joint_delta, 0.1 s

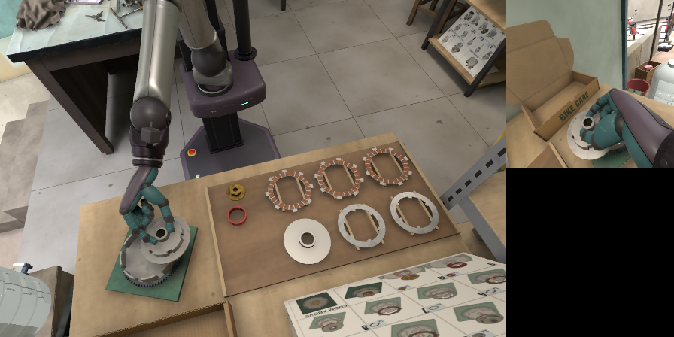R joints 28 18 5 97 -10 7 71, 647 -218 132, 71 28 -65, 36 -93 0, 12, tips 15 29 124, 15 66 125, 6 45 62, -10 43 56, -22 42 51. Torso joints 476. Camera 911 -68 689, -53 11 -84, 29 95 -6

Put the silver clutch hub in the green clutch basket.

R478500427504495492530488t502514496i502486496m500500500r499500500l500500500
